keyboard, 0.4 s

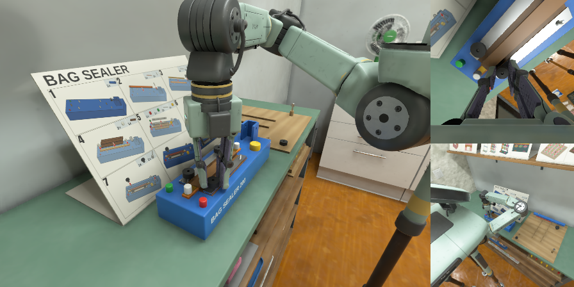R -4 235 337, 1 100 0, 96 -1 27, 23. Base. Camera 323, 0 45 89, 100 0 0

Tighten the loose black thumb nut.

> f1 e8 x23
